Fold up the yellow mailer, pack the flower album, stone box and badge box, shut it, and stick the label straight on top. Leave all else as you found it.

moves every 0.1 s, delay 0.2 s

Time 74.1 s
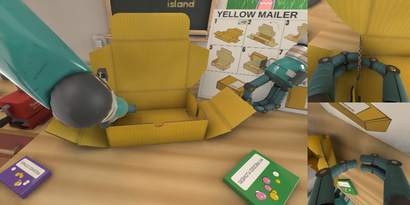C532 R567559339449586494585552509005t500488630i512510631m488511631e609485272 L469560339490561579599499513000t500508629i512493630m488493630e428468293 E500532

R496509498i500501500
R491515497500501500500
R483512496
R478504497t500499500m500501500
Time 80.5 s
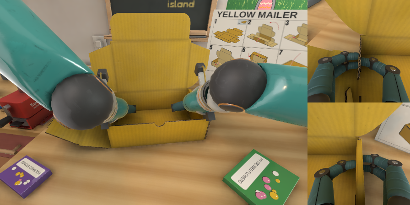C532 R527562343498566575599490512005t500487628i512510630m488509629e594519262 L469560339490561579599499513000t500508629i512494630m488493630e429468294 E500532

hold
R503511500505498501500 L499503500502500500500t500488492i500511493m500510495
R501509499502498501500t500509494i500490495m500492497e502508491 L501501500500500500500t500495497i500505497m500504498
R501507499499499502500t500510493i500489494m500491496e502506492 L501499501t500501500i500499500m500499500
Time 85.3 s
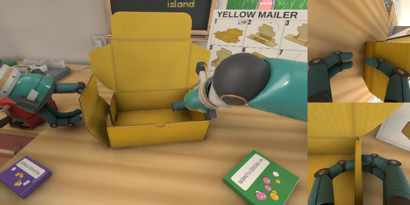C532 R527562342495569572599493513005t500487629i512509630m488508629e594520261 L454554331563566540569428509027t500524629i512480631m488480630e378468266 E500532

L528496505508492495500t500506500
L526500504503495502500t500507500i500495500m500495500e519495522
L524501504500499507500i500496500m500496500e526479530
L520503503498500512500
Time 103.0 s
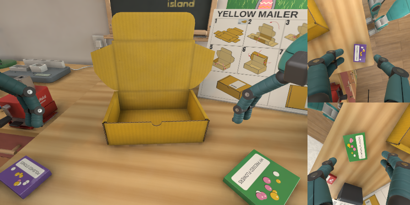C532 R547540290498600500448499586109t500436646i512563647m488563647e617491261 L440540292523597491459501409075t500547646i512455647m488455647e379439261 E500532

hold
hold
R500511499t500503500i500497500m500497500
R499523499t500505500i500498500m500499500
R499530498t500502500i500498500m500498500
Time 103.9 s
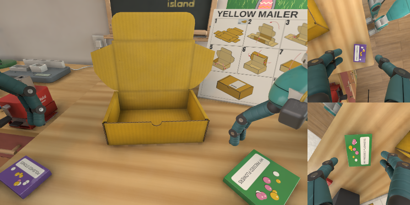C532 R548552289500600499442501582104t500440646i512560647m488561647e616496259 L440540292523597491459501409079t500549645i512452647m488452647e379439261 E500532

R500515500m500501499
R500513500t500498499
R500510500
R500505500
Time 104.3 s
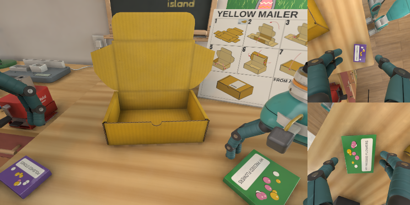C532 R548560289500600499442501582103t500440646i512559647m488559647e616500258 L440540292523597491459502409079t500549645i512452647m488452647e379439261 E500532

hold
hold
Rt500505500i500497500m500496500
Rt500513500i500489500m500488500
Ri500489500m500488500
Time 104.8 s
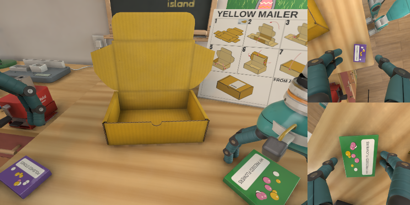C532 R548563288500600499442501582104t500439646i512560647m488560647e616501257 L440540292523597491459501409079t500549645i512452647m488452647e379439261 E500532

Ri500489500m500488500
Rt500504500i500489500m500495500
Rt500503500i500496500m500495500
Rt500493500i500501500m500495500
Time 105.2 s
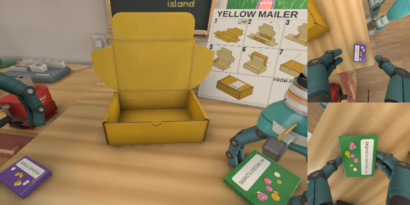C532 R548563288500600499443501582079t500451646i512548647m488547646e616501257 L440540292523597491459501409079t500549645i512452647m488452647e379439261 E500532

Rt500497500i500499500m500499500
Rt500503500i500496500m500497500
Rt500511500i500491500m500493500
Rt500513500i500490500m500491500
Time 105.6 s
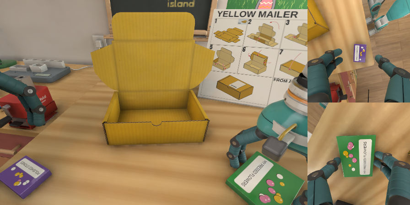C532 R548562288500600499443501582078t500449646i512545647m488544647e616501257 L440540292523597491459501409079t500549645i512452647m488452647e379439261 E500532

Ri500491499
Ri500490499m500491499
Ri500491499
hold
Rt500512499
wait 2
R500487500
R500473500500499500500
R500461500500494500500
R499455501499488500500
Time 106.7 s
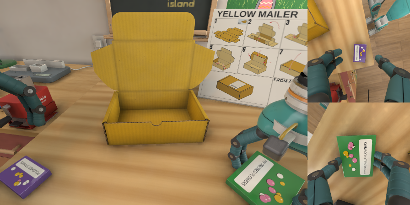C532 R548561288500600499443501582075t500451645i512543647m488543646e616500258 L440540292523597491459501409079t500549645i512452647m488452647e379439261 E500532

R495454507499481500500
R489461514500476499500
R480476526500475499500
R473491535500476500500 L499500500
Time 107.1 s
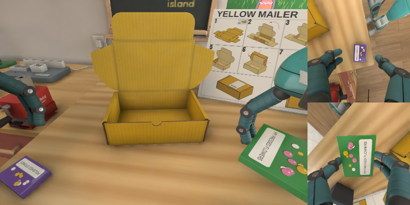C532 R547542290500600499429501571075t500451645i512543647m488543646e616491263 L440540292523597491459502409079t500549645i512452647m488452647e379439262 E500532

R469499539500477500500
R469500540500477500500
R469500540500477500500
R469500539501478500500
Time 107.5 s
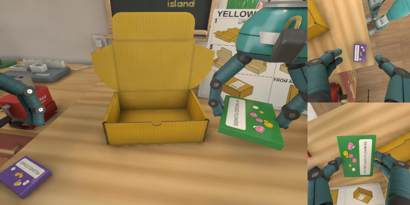C532 R536536303500600499409501541075t500451645i512543647m488543646e604488274 L440540292523597491459501409079t500549645i512452647m488452647e379439261 E500532

R467501537501479500500
R463503533501481500500
R459507525501487500500
R457511517501494501500
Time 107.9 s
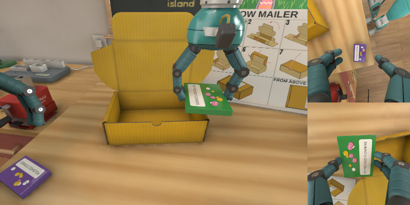C532 R523536320501600499400501509075t500451645i512543647m488543646e588486285 L440540292523597491459501409079t500549645i512452647m488452647e379439261 E500532

R461511510500498501500
R470509505
R484505502501500500500
hold
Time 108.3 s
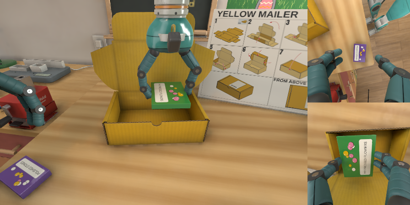C532 R505540328500600498400500496075t500451645i512543647m488543646e569486290 L440540292523597491459501409079t500549645i512452647m488452647e379439261 E500532

hold
R500500500
R500502500
R500509500
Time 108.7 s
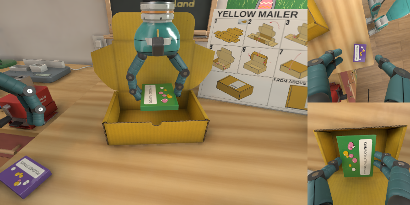C532 R501541329500600499400500496075t500451645i512543647m488543646e565487290 L440540292523597491459501409079t500549645i512452647m488452647e379439261 E500532

R500518500
R500524500
R500527499
R500529499
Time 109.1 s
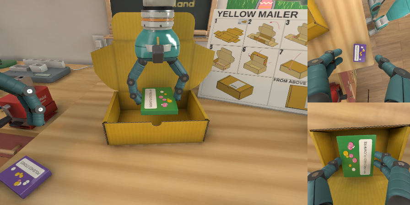C532 R501545329500600499400500497075t500451645i512543647m488543646e564489289 L440540292523597491459501409079t500549645i512452647m488452647e379439261 E500532

R500527500e497509497
R500520500
R500512500
R500508500
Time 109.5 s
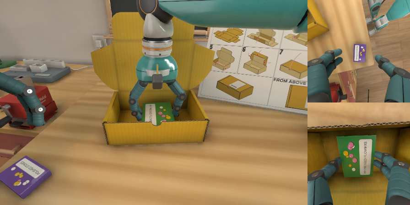C532 R501558328501600499400501497075t500451645i512543647m488543646e563494288 L440540292523597491459501409079t500549645i512452647m488452647e379439261 E500532

R500505500t500508500i500493500m500493500
Rt500503500i500498500m500498500
Rt500499500i500501500m500501500
Rt500498500i500503500m500502500
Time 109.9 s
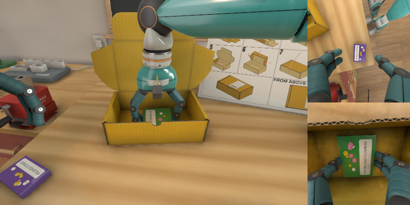C532 R501562329500600499400500497075t500451645i512543647m488543646e563496287 L440540292523597491459502409079t500549645i512452647m488452647e379439261 E500532

Rt500497500i500504500m500504500
Rt500496500i500505500m500505500
Rt500493500i500512500m500510500
Rt500497500i500512500
Ri500511499
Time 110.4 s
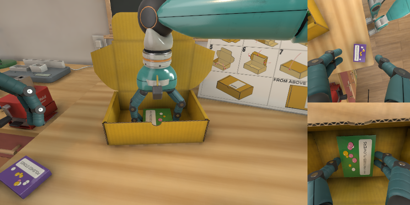C532 R501562328500600499400500497082t500447645i512546647m488547647e563496287 L440540292523597491459501409079t500549645i512452647m488452647e379439261 E500532

Rt500501500i500507499
Ri500501500
Ri500497500
hold
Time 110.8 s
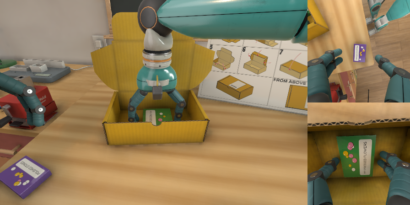C532 R501562328500600499400500497095t500444645i512558646m488554647e563496287 L440540292523597491459501409079t500549645i512452647m488452647e379439261 E500532

R500499500i500497500
R500498500
hold
hold
hold
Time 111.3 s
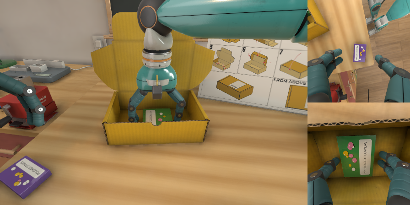C532 R501561328500600499400500497094t500444645i512555646m488554647e563495287 L440540292523597491459501409079t500549645i512452647m488452647e379439261 E500532

R500486500t500501500i500498500m500499500 L498514499500501501500t500497501
R500470500t500504501i500495501m500496501 L496528498t500494500i500503500m500503500e499520507
R501457501t500503500i500496500m500497500 L496534498500501500500t500498500i500500499m500500499
R503451499t500502500 L496533499500501500500t500496500i500503500m500503500
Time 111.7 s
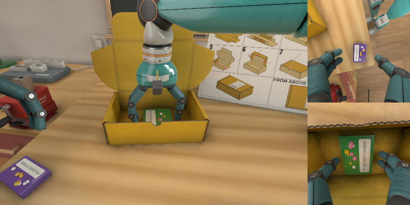C532 R501557328500600499400500497093t500444645i512554646m488554647e563495288 L439544292522597491458501409078t500548646i512452647m488452647e379440262 E500532

R516459491t500505500i500496500m500496500 L498528499t500501500
R531472483t500499500i500499500m500499500 L499522499t500499500i500503500m500503500
R543487478499501500500t500503500i500496500m500496500 L500517500t500502500i500501500m500501500
R547498475499502500500t500499500i500501500m500501500 L500512500t500496500i500504500m500504500
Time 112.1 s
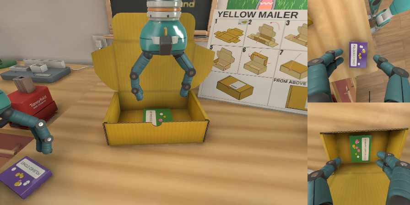C532 R506539326500600500400500496084t500449646i512550646m488550647e569487289 L438557292522597490457501410073t500545646i512455647m488455647e380450266 E500532

R549503473499503500500m500501500 L500507500t500489500i500512500m500512500
R549503473499504500500e551499478 Lt500488500m500512500
R549502474499505500500 L499502499t500488500i500512500m500512500
R546502476500504499500 Lt500495500i500506500m500512500
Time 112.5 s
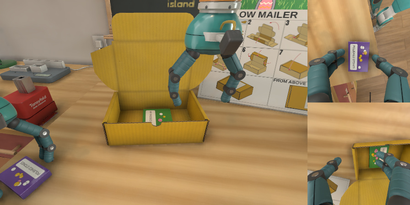C532 R526538315500600499400500500084t500448646i512550647m488550647e590487283 L438561292522597491457502410061t500538646i512462647m488459647e381453268 E500532

R528501485500502499500 Lt500495500i500505500m500512500
Lt500497499i500503499m500499500
Lt500493498i500506498m500498499
R499500501 Lt500489497i500509498m500501499
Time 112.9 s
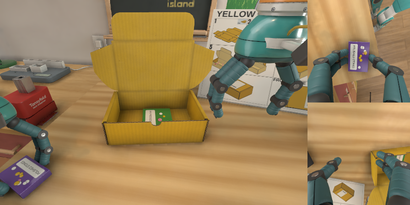C532 R541538307500600500400500505085t500448646i512550647m488550647e607486273 L438561292522597492458502409047t500532646i512468647m488467647e381453268 E500532

R503500499 L499499499m500503500
R520501489500502500500 L499488500t500490498i500511498m500505500
R539501479500504500500 L500474500499498500500e496483491
R548501474500504500500 L501461500500491500500i500512498
